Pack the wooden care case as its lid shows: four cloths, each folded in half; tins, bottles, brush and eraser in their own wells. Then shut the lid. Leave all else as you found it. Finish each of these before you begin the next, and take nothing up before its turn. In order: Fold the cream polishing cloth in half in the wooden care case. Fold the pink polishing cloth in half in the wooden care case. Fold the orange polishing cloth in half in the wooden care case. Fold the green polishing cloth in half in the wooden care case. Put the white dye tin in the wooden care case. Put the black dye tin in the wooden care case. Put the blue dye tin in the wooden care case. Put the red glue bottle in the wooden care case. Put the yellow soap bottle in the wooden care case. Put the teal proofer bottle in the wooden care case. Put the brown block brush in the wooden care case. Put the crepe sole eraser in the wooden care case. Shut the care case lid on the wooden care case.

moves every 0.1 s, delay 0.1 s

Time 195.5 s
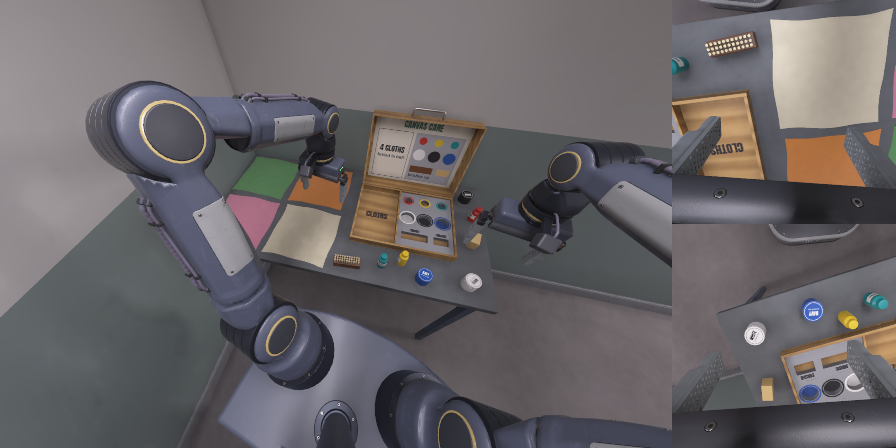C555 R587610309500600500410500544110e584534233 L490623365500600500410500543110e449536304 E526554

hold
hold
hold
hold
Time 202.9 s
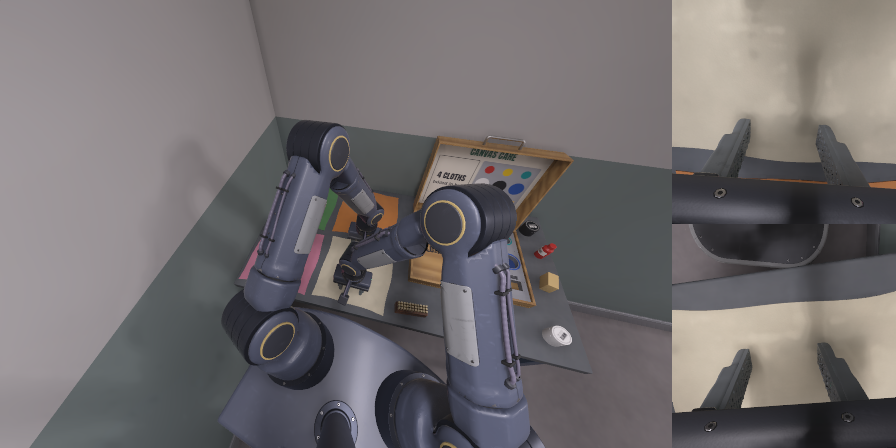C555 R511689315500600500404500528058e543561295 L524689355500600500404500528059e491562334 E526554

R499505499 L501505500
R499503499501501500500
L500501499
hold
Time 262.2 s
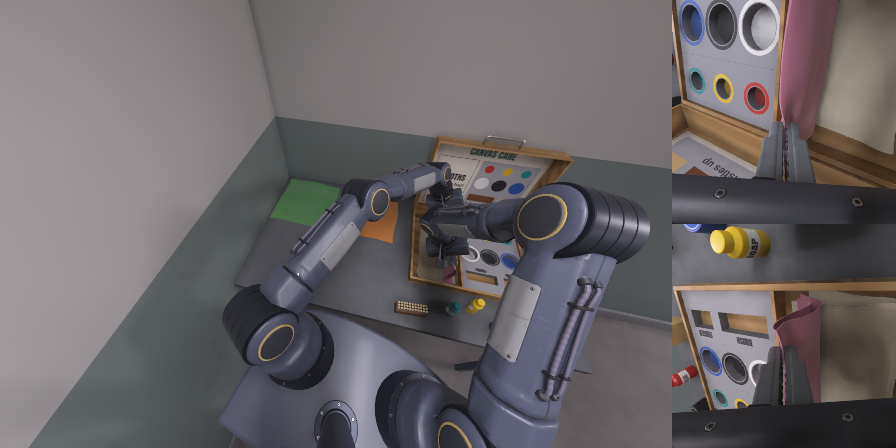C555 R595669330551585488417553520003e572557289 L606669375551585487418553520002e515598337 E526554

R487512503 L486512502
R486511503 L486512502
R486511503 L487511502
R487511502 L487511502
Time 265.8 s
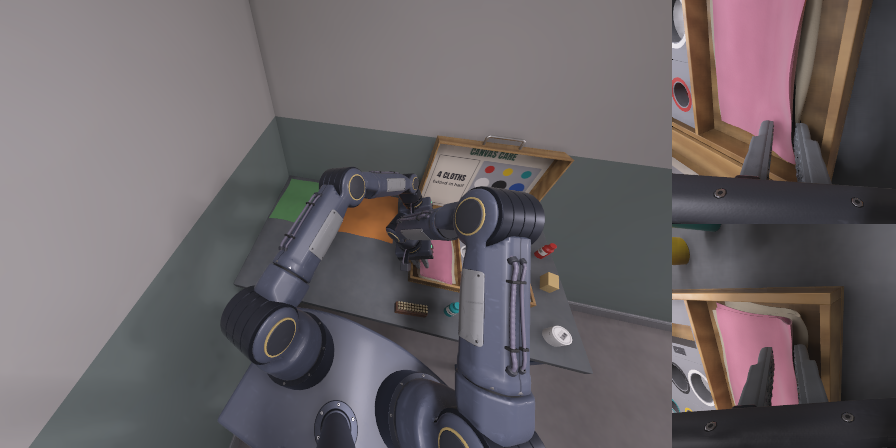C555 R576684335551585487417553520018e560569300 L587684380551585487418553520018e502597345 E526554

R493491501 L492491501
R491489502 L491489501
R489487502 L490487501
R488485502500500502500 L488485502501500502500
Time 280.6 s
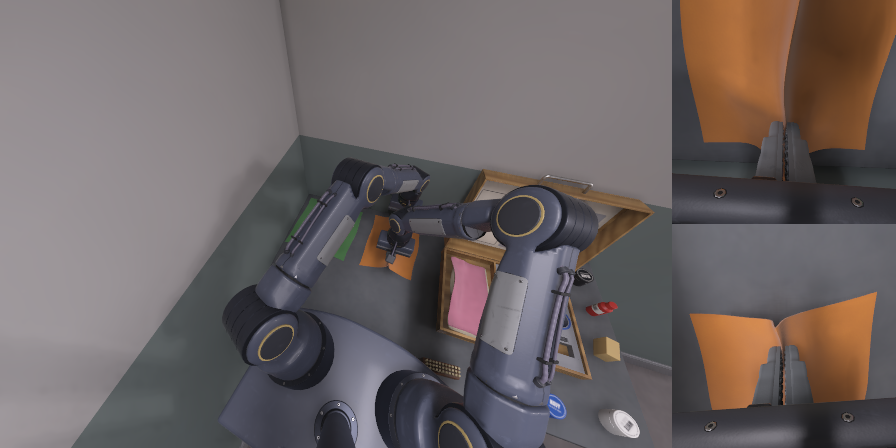C555 R546681341500600500406500534003e572565296 L561681382499600500406499535002e510585336 E526554

R499470496 L499470495
R499469494 L500469493
R500468491 L501468491
R501470489 L500470489
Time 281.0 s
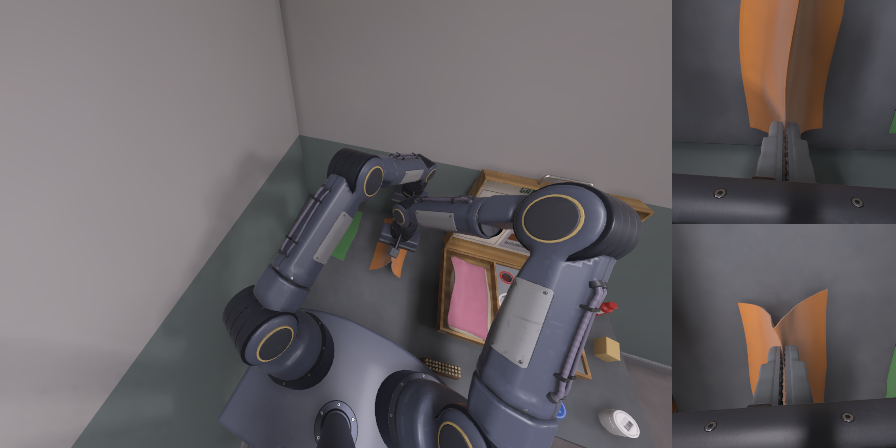C555 R546669339500600500406500535003e573557289 L561669380499600500406499535002e508577334 E526554

R501473486 L501472486
R502477480499499498500 L502477480500500499500
R505478474499499497500 L503478474499499497500
R509481466498499495500 L506480466498499494500
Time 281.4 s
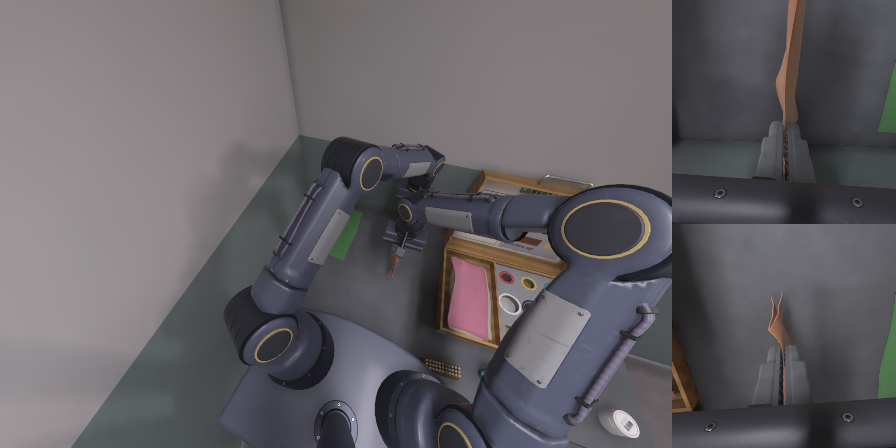C555 R547658332501600500406501534003e574549281 L562658373501600500406500535002e506568330 E526554

R513483460497498493500 L510483461497498493500
R518486461497498491500 L517487461497498492500
R523490466497499491500e504489479 L521490467497499492500
R528494471496500491500 L527493472497500491500
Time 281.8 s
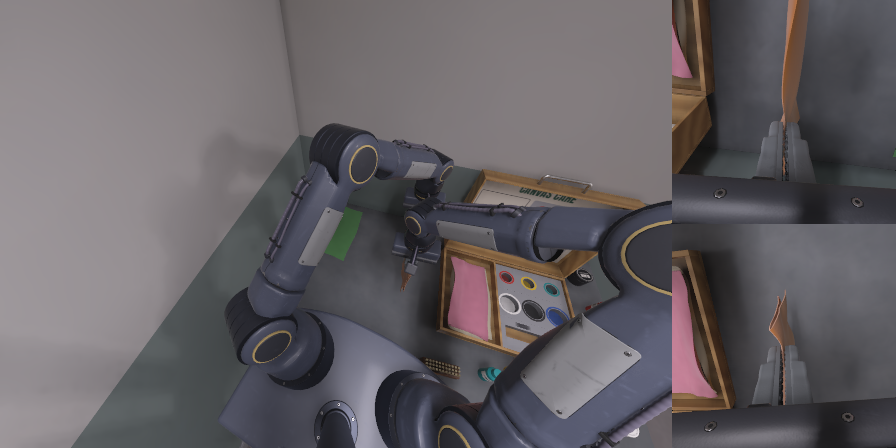C555 R554652318512599497406512531003e574541270 L568652359511599497406511532002e502558324 E526554

R533496474496500491500 L532495475496500490500
R535497476497500491500 L535497476496500490500
R536496476497500490500 L537497475497500490500
R536497476497500490500 L536498475497500491500
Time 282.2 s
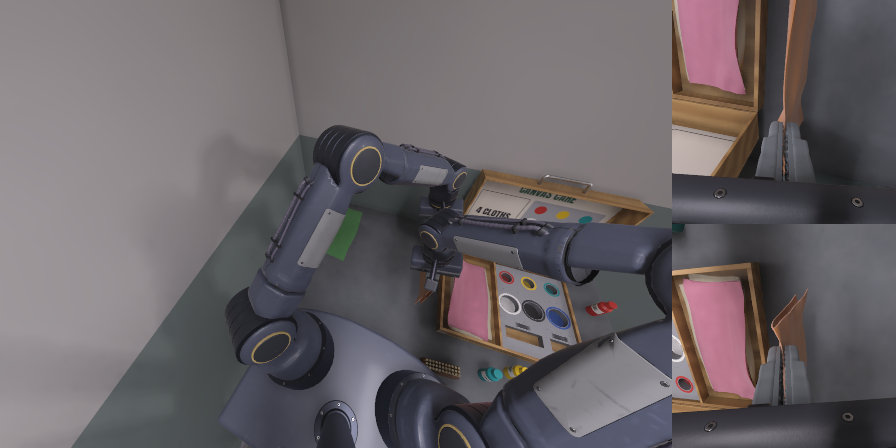C555 R568650307524597492408525531003e577538262 L581650348524597492408525531002e503558323 E526554

R535498477497500491500 L535498478497500491500
R536499479497500493500 L536499480498500492500
R536499482497500493500 L536499482498500493500
R537500484498500493500 L537500483498500493500
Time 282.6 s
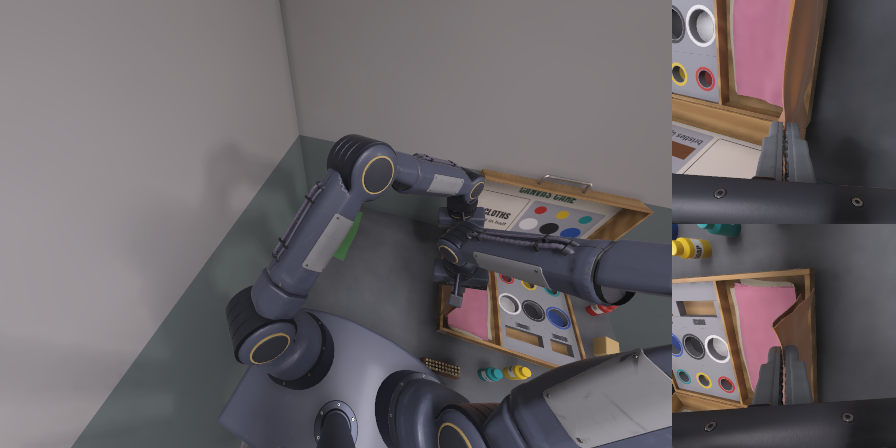C555 R583650298535593489412537529003e578536256 L597650339534593489412536530002e509561321 E526554

R537501485498500494500 L536501485498500493500
R536501487498500495500 L536501487498500494500
R535501488498500494500 L535501489498499495500
R532502490498500495500 L532502490499499495500
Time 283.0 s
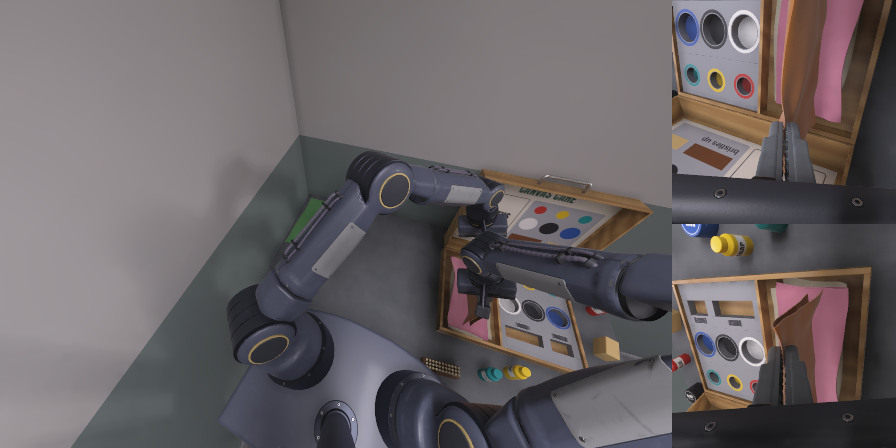C555 R598650293542590486415545528003e581536253 L612651334542590486415544528002e517568320 E526554

R529502490498500495500 L528503490499500495500
R524503491499500496500 L524503491499500496500
R519505493499500497500 L520504492499500497500
R516507494499500498500 L516506494499500497500
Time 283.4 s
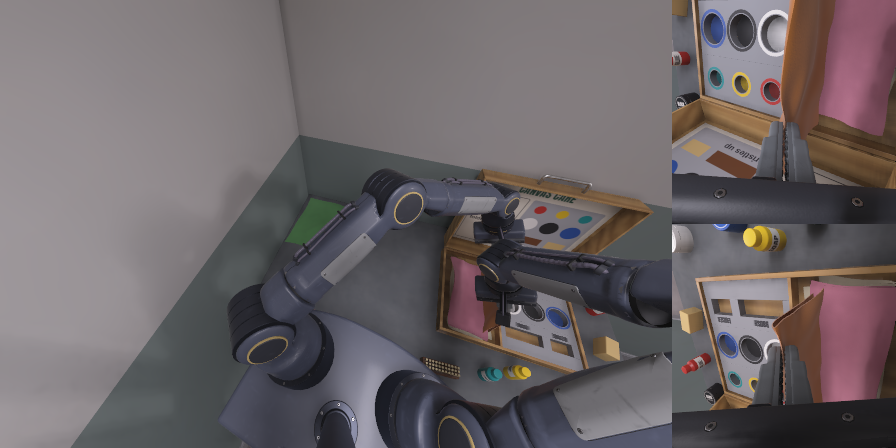C555 R610652289547587484418550527003e583537253 L624652330547587484417549527002e524576318 E526554

R513508495500500498500 L513508496
R509508496500500498500 L509508497500500498500
R506507497 L506507496500500498500
R504505498500500499500 L503505497
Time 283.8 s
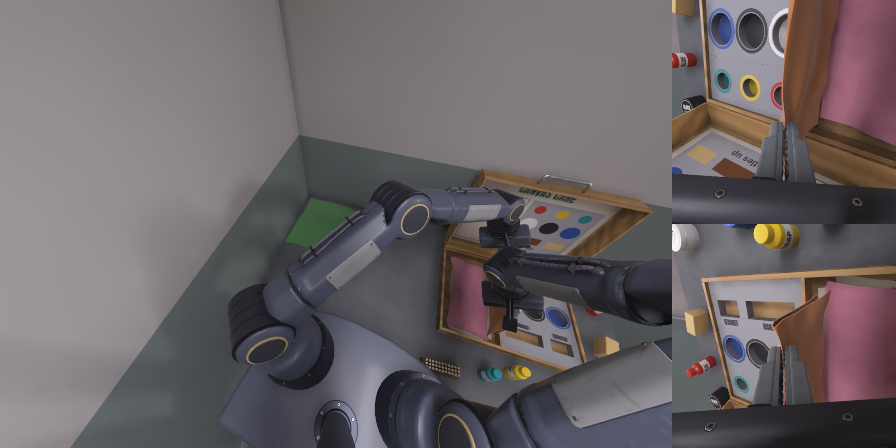C555 R616656287549585483419552527003e585539255 L629656328549586484419552527002e528582316 E526554

R502503498 L502504498
R500501499
hold
hold
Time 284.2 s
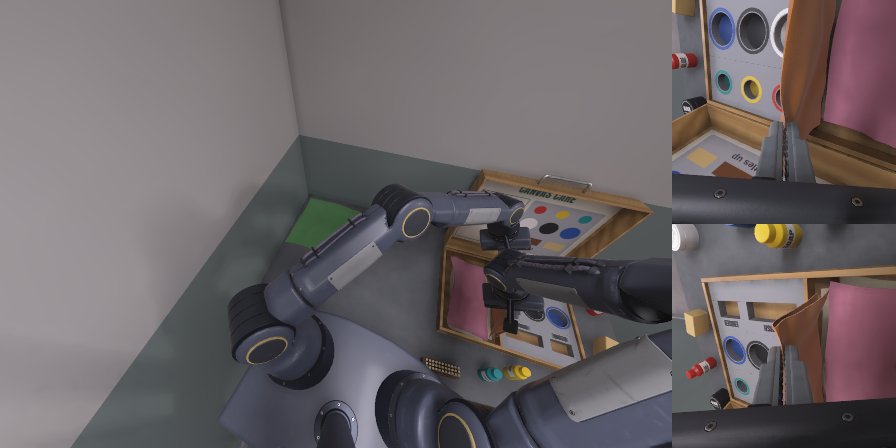C555 R617657287550585483419553527003e585539257 L630657328550585483419552527002e529584316 E526554

hold
hold
R498499500 L498499500
R497499500
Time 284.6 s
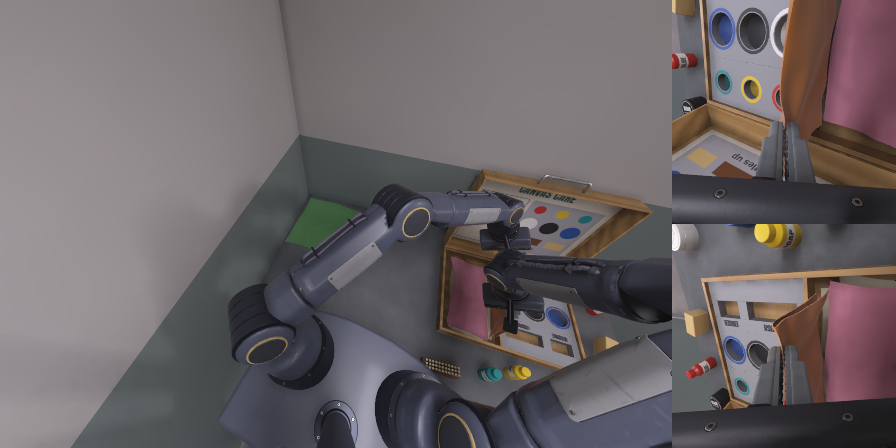C555 R617657287550585483419553527003e585539257 L630657328550585483419552527002e529584316 E526554

hold
L498499500
hold
hold
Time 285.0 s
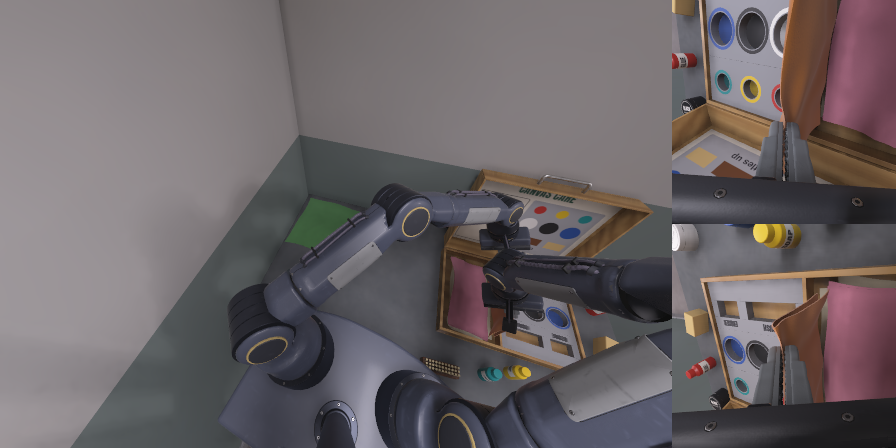C555 R616657287550585483419553527003e585539257 L630657328549585483419552527002e529584316 E526554

hold
hold
hold
hold
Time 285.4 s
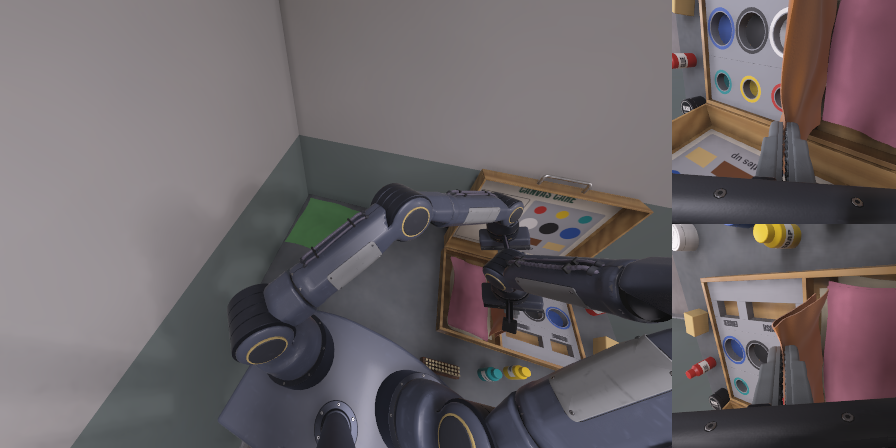C555 R616657287550585483419553527003e585539257 L630657328550585483419552527002e529584316 E526554

hold
hold
hold
hold
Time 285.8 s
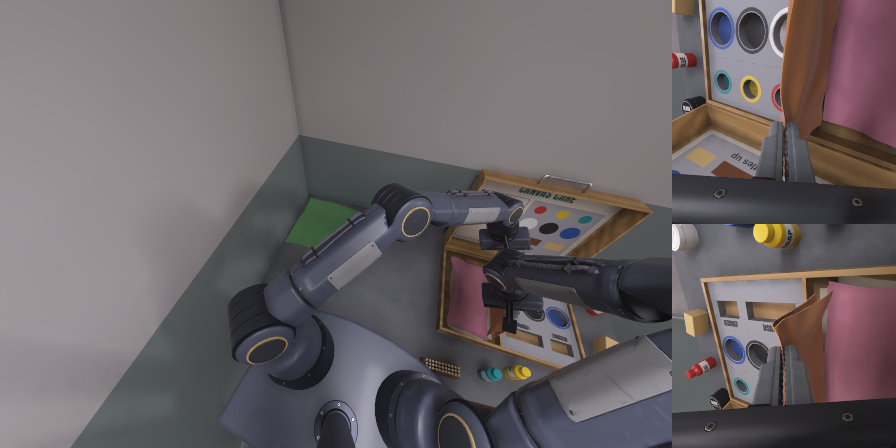C555 R616657287550585483419553527003e585539257 L630657328550585483419552527002e529584316 E526554

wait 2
R499501499 L499500500
R499504499 L499503500
R499507499500500499500 L498506500499500499500
R498509500 L498508501
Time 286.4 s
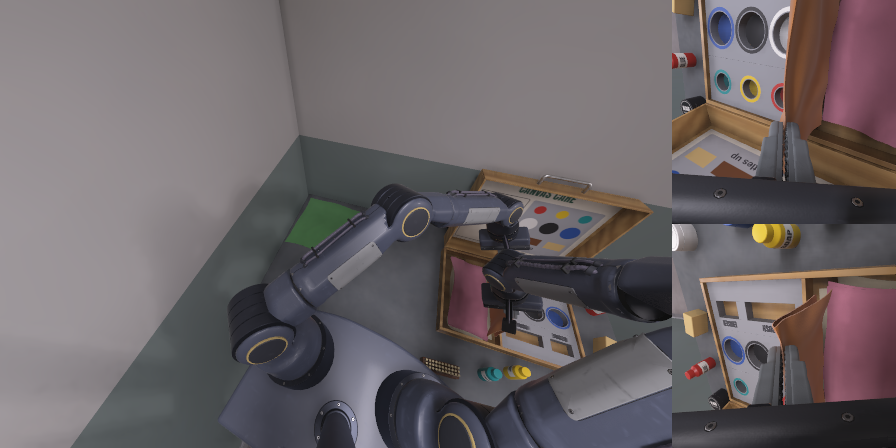C555 R616658287550585483419552527003e585540258 L630658328549585483419552527002e529584316 E526554

R496510501 L496509501
R495511501 L495510501
R492511501 L492510502
R489511502 L489511503
